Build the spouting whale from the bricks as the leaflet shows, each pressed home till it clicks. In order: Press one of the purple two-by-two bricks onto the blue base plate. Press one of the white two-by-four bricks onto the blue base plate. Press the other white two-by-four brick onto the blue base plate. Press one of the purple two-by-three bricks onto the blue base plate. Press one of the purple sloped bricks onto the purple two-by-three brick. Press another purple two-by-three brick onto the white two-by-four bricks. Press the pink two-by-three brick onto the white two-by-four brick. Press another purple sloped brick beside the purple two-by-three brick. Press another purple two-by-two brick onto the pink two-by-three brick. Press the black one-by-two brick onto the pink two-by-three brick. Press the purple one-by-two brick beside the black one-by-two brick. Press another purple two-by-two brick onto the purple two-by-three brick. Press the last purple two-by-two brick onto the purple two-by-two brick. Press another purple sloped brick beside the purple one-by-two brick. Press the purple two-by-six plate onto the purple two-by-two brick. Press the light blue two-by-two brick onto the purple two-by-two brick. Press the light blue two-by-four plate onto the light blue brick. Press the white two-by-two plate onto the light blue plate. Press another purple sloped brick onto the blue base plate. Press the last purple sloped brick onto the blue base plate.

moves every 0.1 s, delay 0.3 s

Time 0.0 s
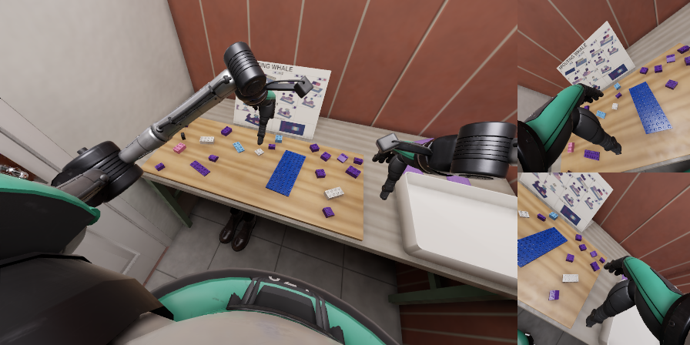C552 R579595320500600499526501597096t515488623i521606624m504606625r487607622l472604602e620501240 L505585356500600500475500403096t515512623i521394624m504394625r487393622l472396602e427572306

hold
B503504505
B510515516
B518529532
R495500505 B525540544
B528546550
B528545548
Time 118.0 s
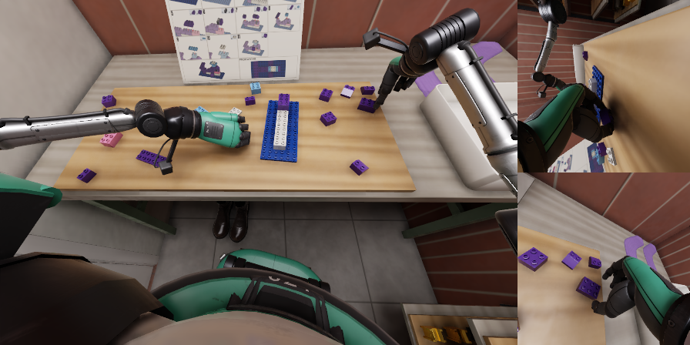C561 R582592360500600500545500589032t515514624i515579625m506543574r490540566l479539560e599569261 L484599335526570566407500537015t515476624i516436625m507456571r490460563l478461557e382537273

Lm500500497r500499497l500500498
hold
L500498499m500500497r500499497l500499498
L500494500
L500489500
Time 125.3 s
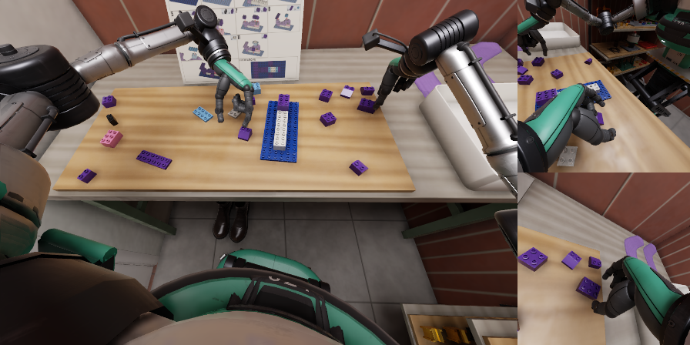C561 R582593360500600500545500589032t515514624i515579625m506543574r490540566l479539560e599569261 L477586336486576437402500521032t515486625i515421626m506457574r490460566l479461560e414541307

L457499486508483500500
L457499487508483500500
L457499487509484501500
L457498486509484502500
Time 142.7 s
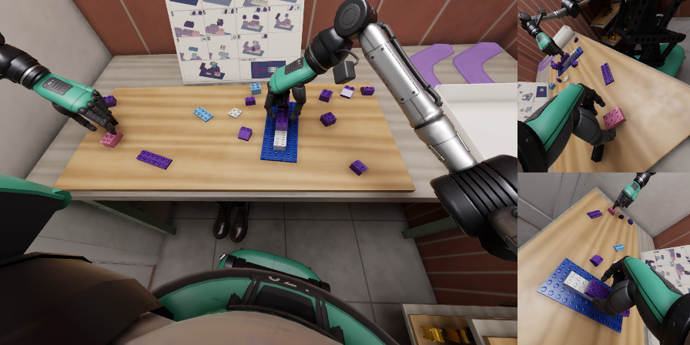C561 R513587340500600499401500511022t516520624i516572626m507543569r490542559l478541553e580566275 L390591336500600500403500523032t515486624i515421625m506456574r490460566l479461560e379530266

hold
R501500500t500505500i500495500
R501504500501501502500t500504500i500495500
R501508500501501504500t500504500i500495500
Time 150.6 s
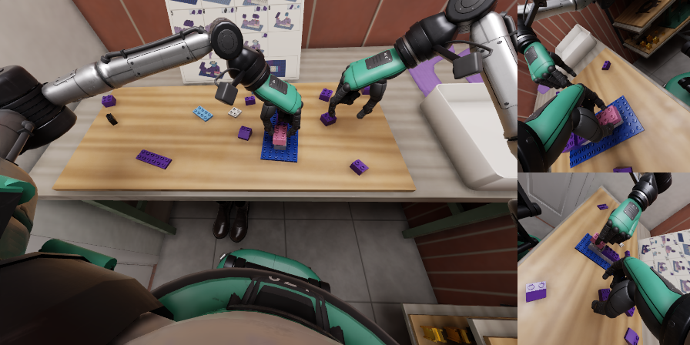C561 R551583335500600500401500512032t515514624i515579625m506543574r490540566l478539559e600564263 L512588328500600500401500512015t516475624i516435625m507455563r490457556l478458551e410546304

L500504500
L500504500
L500503500t503478494
hold
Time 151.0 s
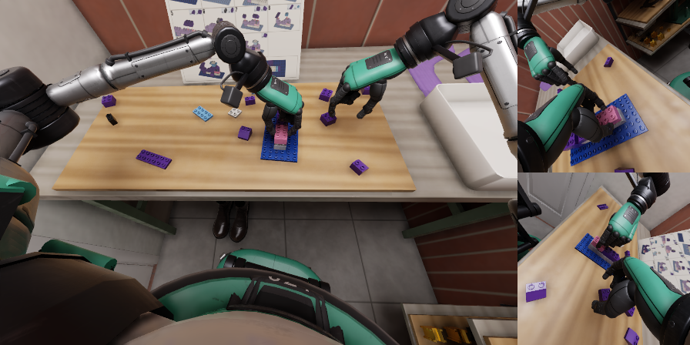C561 R551583335500600500401500512032t515514624i515579625m506543574r490540566l478539559e600564263 L512590330500600501400499509015t516475624i516435625m507455563r490457556l478458551e411546304

L500503500
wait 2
L500501500t502489497i501510497
L500500500t501500500i500501500
L500500500t500501500i500499500
L499499500t500501500i500498500
L498492500499501500500t500501500i500498500
L498485500498503500500t500502500i500498500
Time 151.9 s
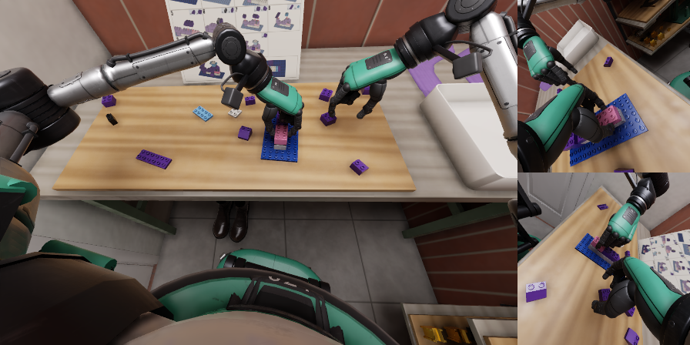C561 R551583335500600500401500512032t515514624i515579625m506543574r490540566l478539559e600564263 L512590330500600502400499509018t516478624i516434625m507455563r490457556l478458551e411547304

L499487501498502500500i500498500
Li500497500m500501503r500502502l500501502
Li499497500m500502507r500501504l500501503
Lt499500500m500502507r500503504l501502506
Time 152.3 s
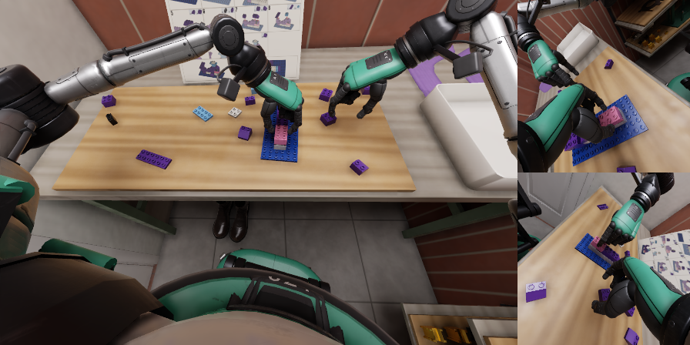C561 R551583335500600500401500512032t515514624i515579625m506543574r490540566l478539559e600564263 L512586330500600500401500512021t516479624i516431625m507455563r490457556l478458551e411546305

Lt499497500i499502500m500500508r500502508l501502507
L500500499t499495500i499504500r500501507
L500500499501500500500t500495500i500505500
L499503499501500499500t500496500i500505500
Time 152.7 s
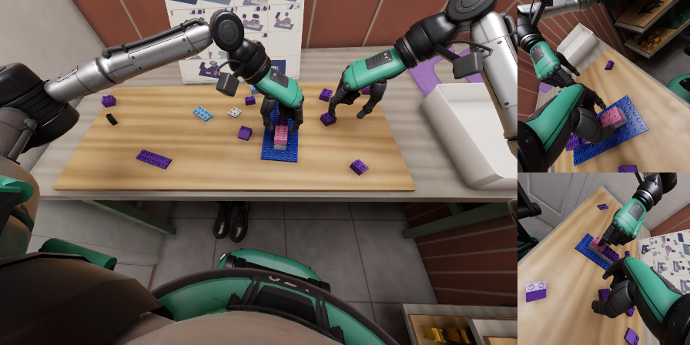C561 R551583335500600500401500512032t515514624i515579625m506543574r490540566l478539559e600564263 L512586330500600499401500511022t515479624i515428625m507457570r490460560l478461555e411546305

L499506500500500497500t500496500i500505500
L498510500499500496500t500496500i500505500
L498512500499500496500t500496500i500503500
L499511500i501505499
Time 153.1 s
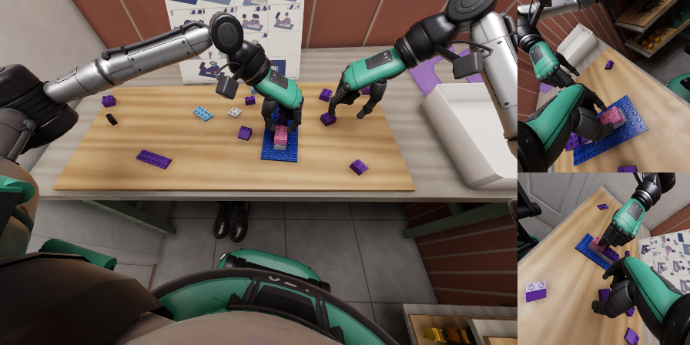C561 R551583335500600500401500512032t515514624i515579625m506543574r490540566l478539559e600564263 L512587330501600500401501511013t515473624i515434625m507456574r490460566l479461559e410546304

L499512500t500494499i501508498m500500499r500500498l500499499
L501510500500500504500t501494498m500500497r500500497l500499498
L501510500501500508500
L502510500501501511500m500500498r500499498l501500498
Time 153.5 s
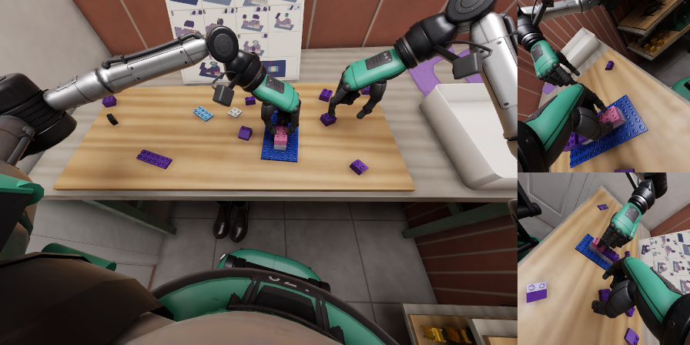C561 R551583336500600500401500512032t515514624i515579625m506543574r490540566l478539559e600565264 L512589330506600500401506511011t515472624i515435626m507456574r490460566l479461559e409548303

L501510500501500511500e513494509
L500509500500500508500
L498509500499500503500
L496508500499500497500
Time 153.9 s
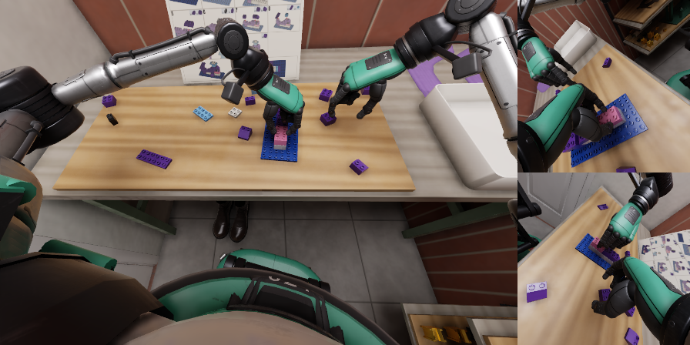C561 R551583336500600500401500512032t515514624i515579625m506543574r490540566l478539559e600565264 L512589330496600501401496512012t515474624i515437625m507456571r490459563l479460557e412547306

L495506500499500493500
L495502500499500495500
L497497500
L499495500t500494499i501508498m500500499r500500499
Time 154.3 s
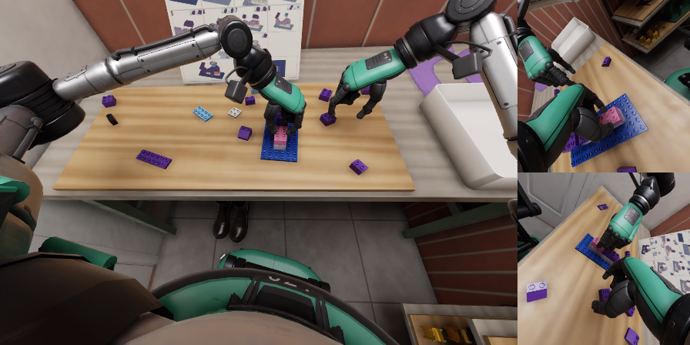C561 R551583336500600500401500512032t515514624i515579625m506543574r490540566l478539559e600565263 L512589330498600501401498511012t515474624i515437625m507456571r490459563l479460556e412546305

L499494500i501510497
L499496500i501507498
Lt500496499
L500499500
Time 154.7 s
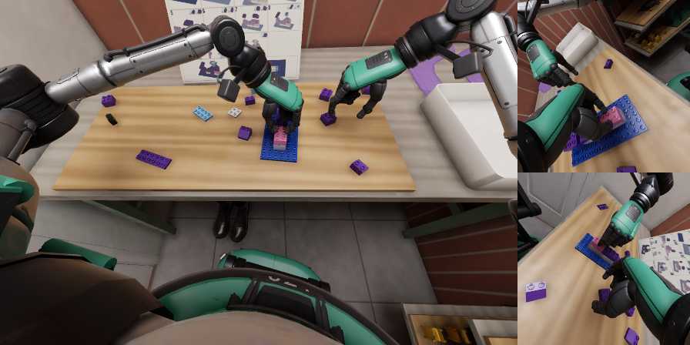C561 R551583335500600500401500512032t515514624i515579625m506543574r490540566l478539559e600564263 L512588330499600500401499512006t515469623i516440625m507456570r490459562l479460556e411546304

Lt500496500i500502500m500500499l500499499
Lt500501502i500497502m499500505r500501504l500500503
Lt500501502i500498502
Lt500499501i500499502l500501503
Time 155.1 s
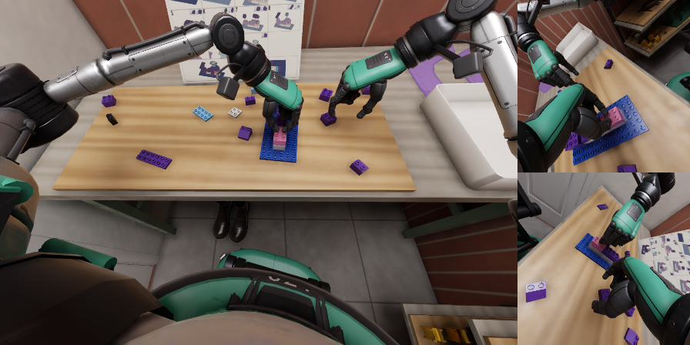C561 R551583335500600500401500512032t515514624i515579625m506543574r490540566l478539559e600564263 L512587330499600500401499512000t515465622i516444623m507456570r490459562l479460556e411546305

Lt500494499i500504499m501500500
Lt500502500i499497500m501500500
L500495500t500509500i499490500
L500489500t500516500i499484500m499500500
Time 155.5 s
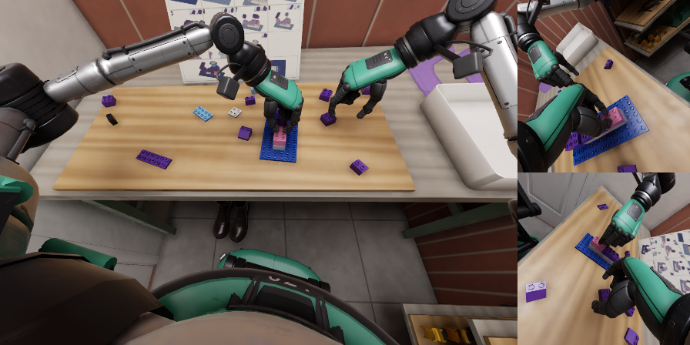C561 R551583335500600500401500512032t515514624i515579625m506543574r490540566l478539559e600564263 L512587330499600500401499512000t515464624i516443625m506456574r490460566l479461559e411545305

L500481500t500517500i499483500
L500475499t500514500i500487500
L500471499
L500470500i500497500
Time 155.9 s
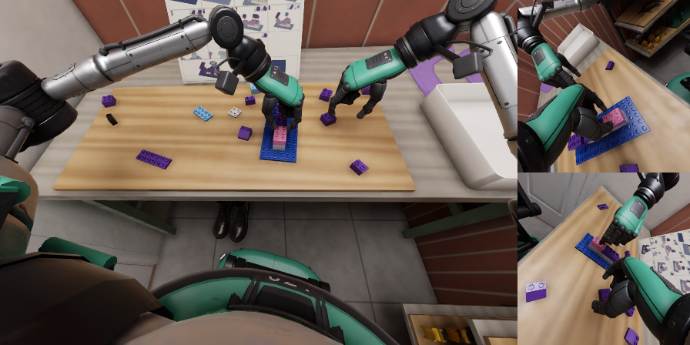C561 R551583335500600500401500512032t515514624i515579625m506543574r490540566l478539559e600564263 L512584330499600500401499511016t515475624i515431625m506456574r490460566l479461559e411545305

L500479500
hold
hold
hold
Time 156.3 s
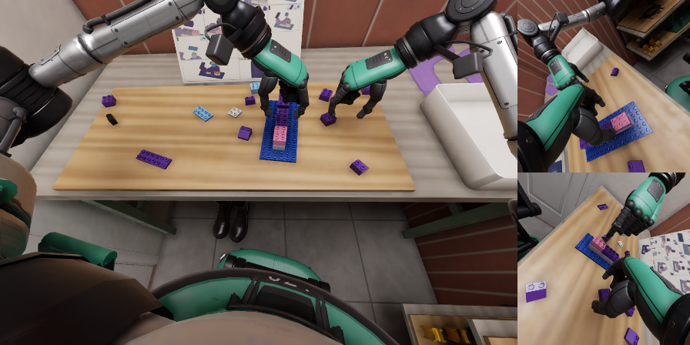C561 R551583335500600500401500512032t515514624i515579625m506543574r490540566l478539559e600564263 L512572330499600501401499512032t515485624i515421625m506456574r490460566l479461559e412541306

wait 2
R501500499 L501500500 B500500501
R503500498500501500500 L502500499500501500500 B500499503
R505500497 L504500499500502500500e503497502 B500499507
R506500496500502500500 L506499499500502500500 B500498510
R507499495500503500500 L508499499500502500500 B501497512
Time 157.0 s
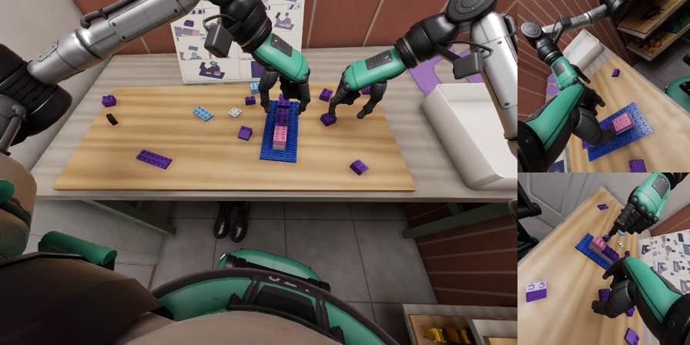C561 R551583335500600500401500512032t515514624i515579625m506543574r490540566l478539559e600564263 L512572330499600500401499512032t515486624i515421625m506456574r490460566l479461559e413541306

R509499494500503500500 L508500498500503500500 B501497514
R511500494500503500500 L510500498500504500500 B501497517
R511500492500504500500 L511500498500504500500 B501496520
R512499491500504500500 L512500497500504500500 B501495521
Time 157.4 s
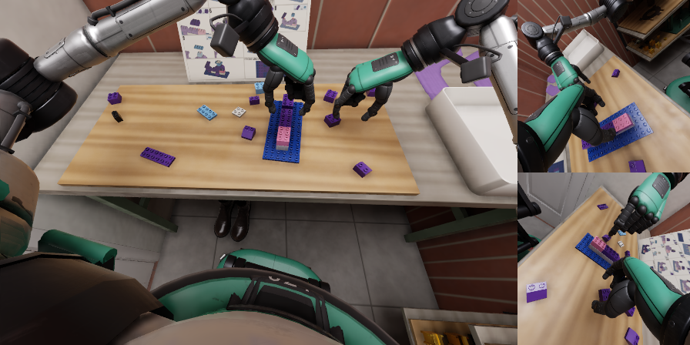C561 R554583334500600500401500515032t515514624i515579625m506543574r490540566l478539559e602565260 L515572329499600500401499515032t515486624i515421625m506456574r490460566l479461559e415540308

R514500490500504500500 L513500497500504500500 B501495522
R514501490500505500500 L514499496500505500500 B501495523
R513500490500505500500 L513499496500505500500 B501495524
R513499490500505500500e512497484 L513500496500505500500 B501495524
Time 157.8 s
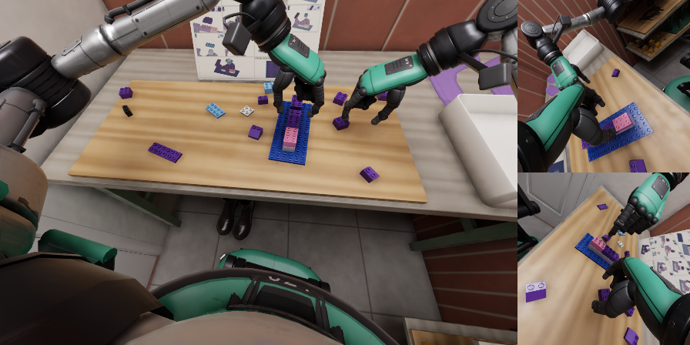C561 R559583331500600500402500521032t515514624i515579625m506543574r490540566l478539559e606566256 L519572328499600500402499521032t515486624i515421625m506456574r490460566l479461559e420541310

R514499489500505500500 L513500496500504500500 B501495524
R513499488500504500500 L513499495500504500500 B501495524
R512500489500504500500 L513499495500505500500 B501496523
R511500490500504500500 L512499496500504499500 B501496521
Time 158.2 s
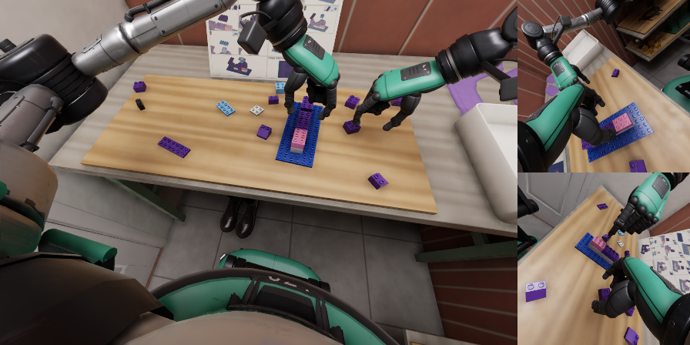C561 R565583326500600500404500528032t515514624i515579625m506543574r490540566l478539559e612565248 L525572327499600500404499528032t515486624i515421625m506456574r490460566l479461559e426541312

R510500491499504500500 L510500496500504499500 B501496519
R509500492499503500500 L509500496500503500500 B500496517
R508500492500503500500 L508500496500503500500 B500497515
R506499493 L507499497500502500500 B500497512
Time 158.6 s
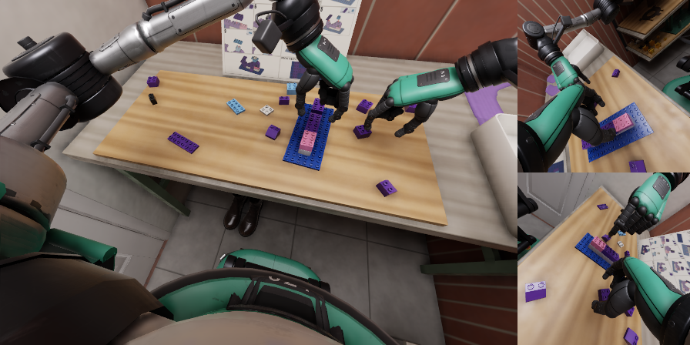C561 R570583322500600500406500534032t515514624i515579625m506543574r490540566l478539559e615565242 L530572325500600500406500534032t515486624i515421625m506456574r490460566l479461559e431542314

R504499495500502500500 L504499498500502500500 B501498510
R503500497 L503500499 B501499507
L502500499 B500499504
R500500499
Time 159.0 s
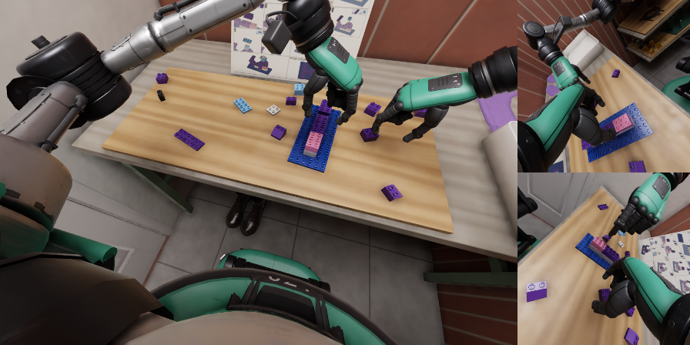C561 R573583319500600500407500537032t515514624i515579625m506543574r490540566l478539559e616564239 L533572324499600500407499537032t515486624i515421625m506456574r490460566l479461559e434542315

hold
hold
hold
hold
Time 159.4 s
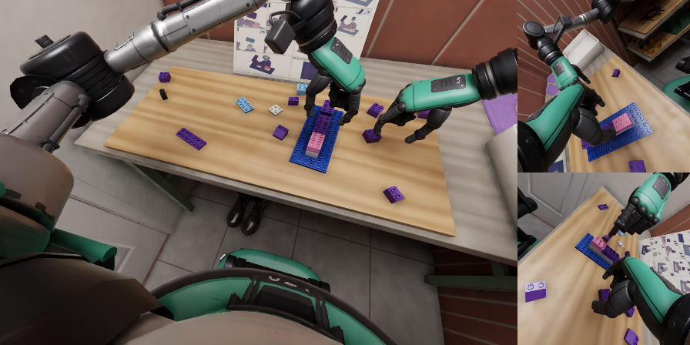C561 R573583318500600500407500538032t515514624i515579625m506543574r490540566l478539559e617564238 L534572324499600500407499538032t515486624i515421625m506456574r490460566l479461559e435542314

R507498507 L507498494500504500500
R515496514 L516497486500508500500
R524496522 L525502479500513500500
R530498527 L530509476500517500500
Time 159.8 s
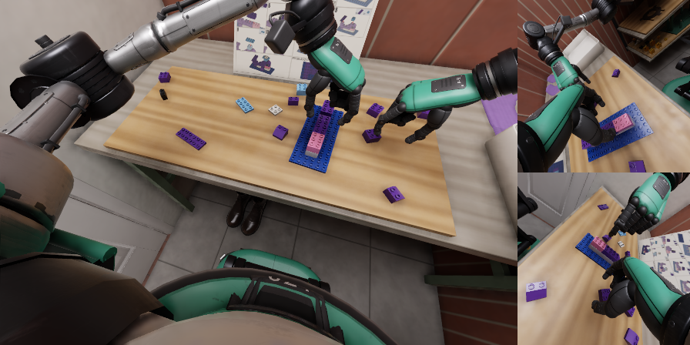C561 R574583319500600500407500538032t515514624i515579625m506543574r490540566l478539559e617564238 L535571323499600500408499539032t515486624i515421625m506456574r490460566l479461559e436542315

R532499530 L532513474500519500500
R531500529 L532514474500519499500
R526500524 L531514473500519499500e540503496
R520500518 L531514473500520500500
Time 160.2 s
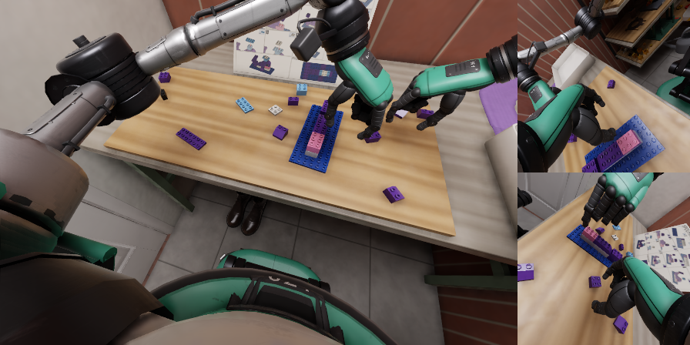C561 R584582328500600500407500538032t515514624i515579625m506543574r490540566l478539559e615563244 L545573315499600500417499556032t515486624i515421625m506456574r490460566l479461559e445543316

R512502511 L531513474500520500500
R506503506 L531514473500519499500
R502502502 L531515473500519499500e542494486
L530515474500519500500e542486484
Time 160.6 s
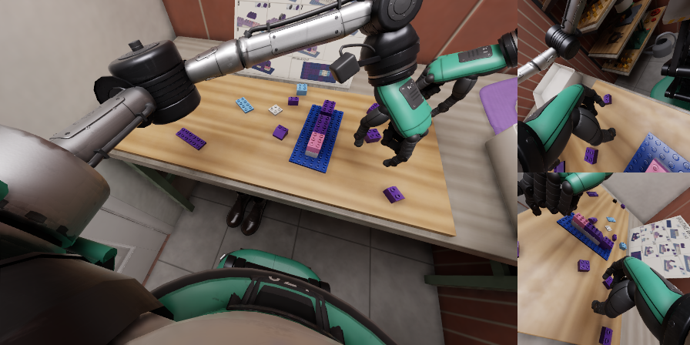C561 R594583338500600499407500537032t515514624i515579625m506543574r490540566l478539559e612559254 L560580303499600500439500579032t515486624i515421625m506456574r490460566l479461559e467545313

L524513480500516500500e536486484
L518512485500512499500e526491486
R500500500 L510510492501507499500e515494491
L504508497e507497496
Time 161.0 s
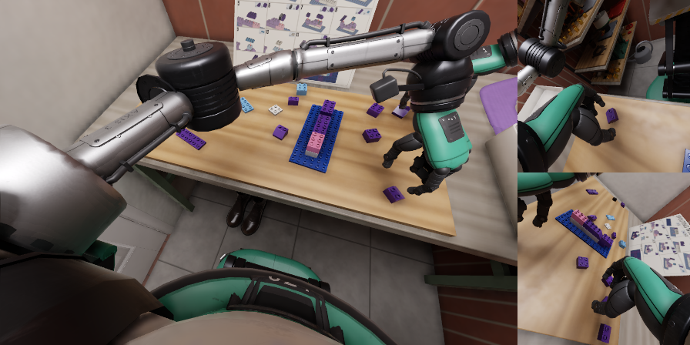C561 R594583339500600500407500537032t515514624i515579625m506543574r490540566l478539559e611559254 L572586293499600499462500592032t515486624i515421625m506456574r490460566l479461559e484541306

L501504499e502498499
L500502500500500500500
L500500500
hold
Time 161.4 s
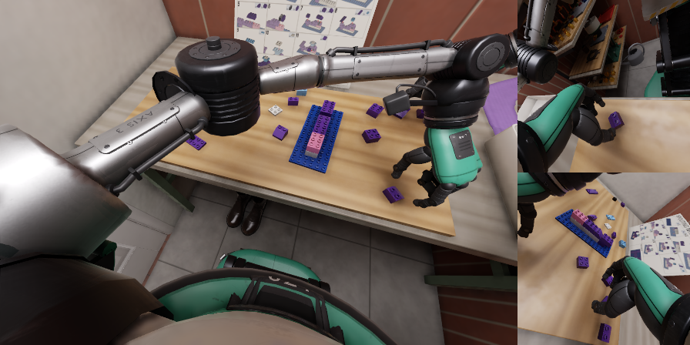C561 R595584339500600500407500538032t515514624i515579625m506543574r490540566l478539559e611559254 L575590291500600500468500595032t515486624i515421625m506456574r490460566l479461559e489540304

hold
L499505502t500496500i500503500
L499512504500499500500t500494500i500505500
L499518503
L500520501t500496500i500505500
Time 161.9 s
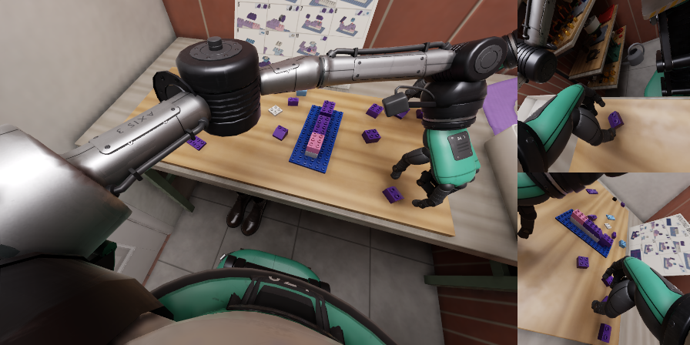C561 R595584339500600500407500538032t515514624i515579625m506543574r490540566l478539559e611559254 L575590291500600500468500595032t515486624i515421625m506456574r490460566l479461559e489540304

L500514500t500497500i500504500
Lt500497500i500504500
L500499499500500499500t500497500i500504500
Lt500496500i500504500
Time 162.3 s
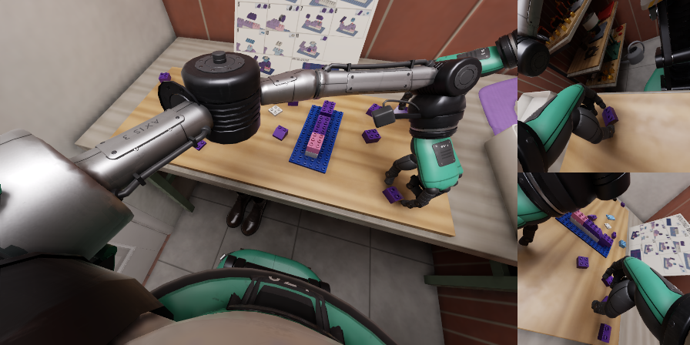C561 R595584339500600500407500537032t515514624i515579625m506543574r490540566l478539559e611559254 L574598292500600500467500594023t515479624i515427625m506456574r490460566l479461559e489543303

Li500505500
L499498501t500496500
L496489505500496500500t500496499i500505499
L492479510500492500500t500488497i501512497m500500497r500499498l500499498
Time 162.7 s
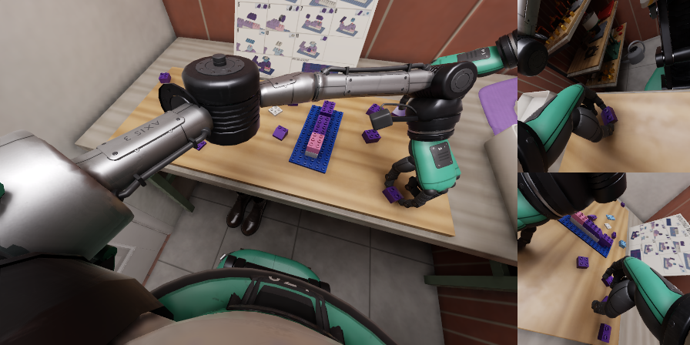C561 R595584339500600500407500538032t515514624i515579625m506543574r490540566l478539559e611559254 L575598292500600500467500594017t515476624i516431625m506456574r490460566l479461559e489544303

L485475519500487500500t501480494i502520493r500500497l501500497e474487518
L478476528500484500500t502479494i503521493m500500497r500500497l501500497e465487521
L473480534499482500500t502478494i503522493m500500497r500500497l501499498e460489520
L471484536499481500500m500500497r500500497l500500498
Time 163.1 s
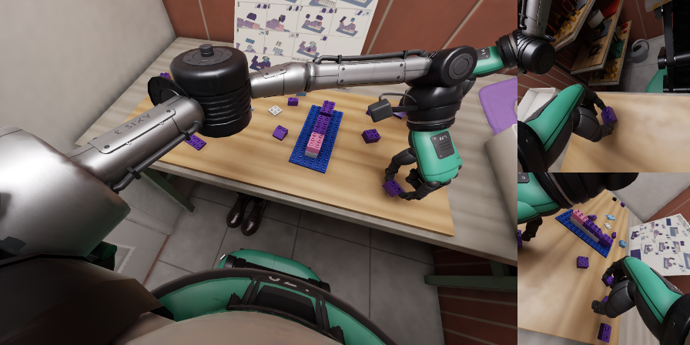C561 R595584339500600500407500538032t515514624i515579625m506543574r490540566l478539559e611559254 L572593295501600500460500592015t515474624i515432625m506456572r490460565l479461558e485542305

L471488537500481500500i503521493m500500497r500500497l500500498
L471491537500481501500m500500497r500500497l500500498
L471492538500481501500
L471492538500482500500m500500497r500499498l500499498e465493505
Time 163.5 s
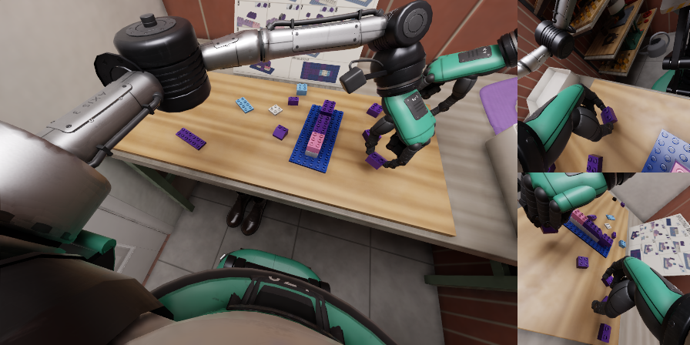C561 R595584339500600500407500538032t515514624i515579625m506543574r490540566l478539559e611559254 L561584308501600500438501578014t515474624i515433625m506456569r490460561l479460555e469537313

L471492538500482500500e466492503
L471493536500482500500e468494501
L476497530500485501500m500499498r499499498l500499499e475497500
L482501523500489501500e482499499
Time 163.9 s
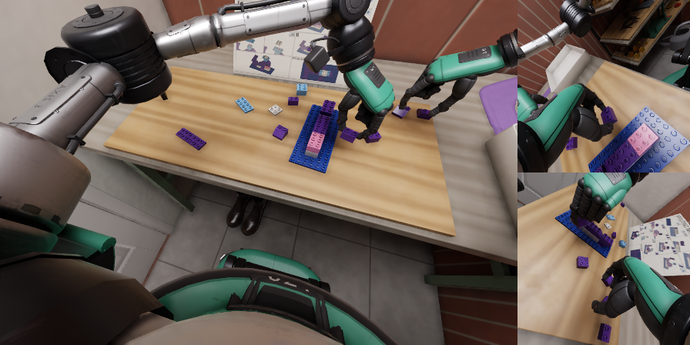C561 R595584339500600500407500538032t515514624i515579625m506543574r490540566l478539559e611559254 L549581324501600500419500559014t515474624i515433625m506456565r491459558l479460553e454536316

L489505514500493500500e491501500
L495505506r500498499
L498505501500499500500
L500504500
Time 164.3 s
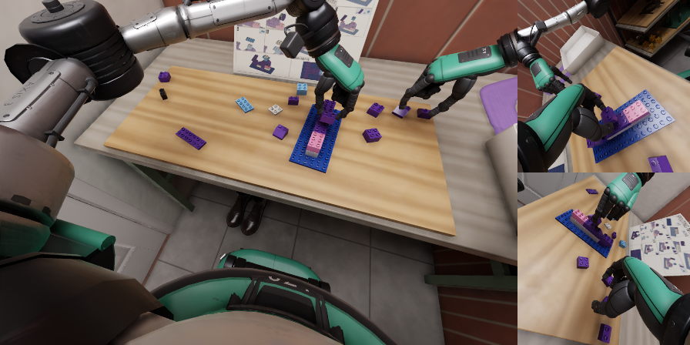C561 R595584339500600500407500537032t515514624i515579625m506543574r490540566l478539559e611559254 L540580336500600500409500541014t515474624i515433625m506455563r490458556l478458551e443534316

L500503500
hold
L500501499
hold
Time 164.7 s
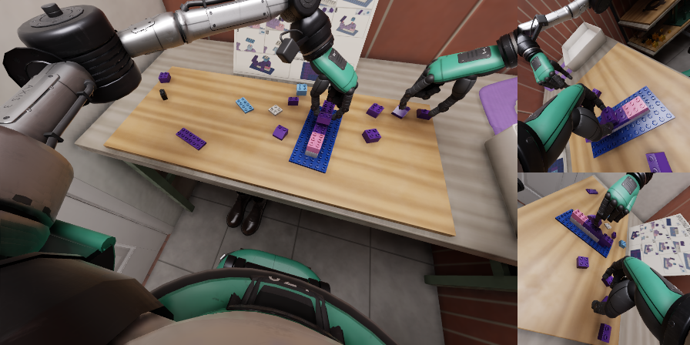C561 R595584339500600500407500538032t515514624i515579625m506543574r490540566l478539559e611559254 L539583337500600500408500540014t515474624i515433625m506455563r490457556l478458551e442535316

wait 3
L500502500500500501500
L499505499500500502500
L499506499
L500504500
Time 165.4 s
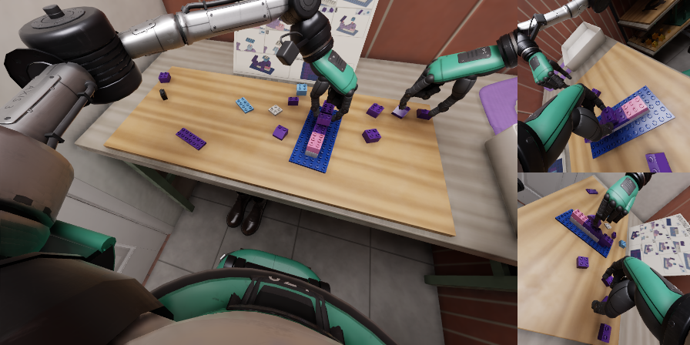C561 R595584339500600500407500537032t515514624i515579625m506543574r490540566l478539559e611559254 L539583337500600500408500540014t515474624i515433625m506455563r490457556l478458551e442535316

L500504500
L500504500
L500503500
L500503500
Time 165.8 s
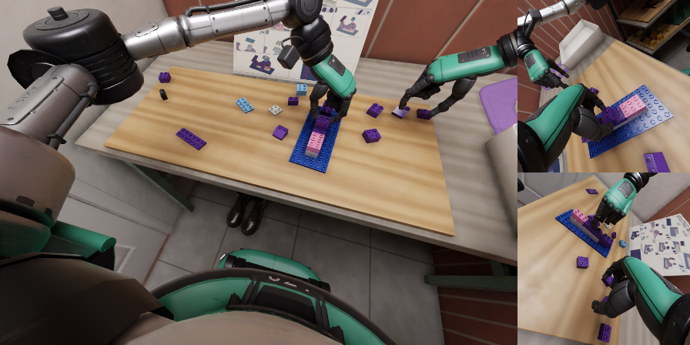C561 R595584339500600500407500537032t515514624i515579625m506543574r490540566l478539559e611559254 L539585337498600499408499540014t515474624i515433625m506455563r490457556l478458551e442536316

hold
hold
hold
L500506500t501476492i504523492
L500509500i504524492
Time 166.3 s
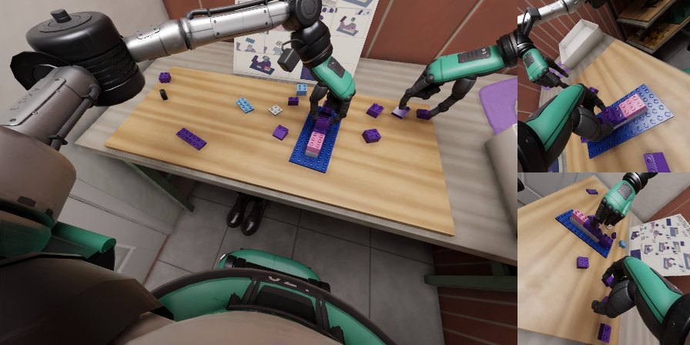C561 R595584339500600500407500538032t515514624i515579625m506543574r490540566l478539559e611559254 L539586337499600500408499540014t515474624i515433625m506455563r490457556l478458551e443536316

L500512500
L500512500
L500512500
Lt503475492
L499507500
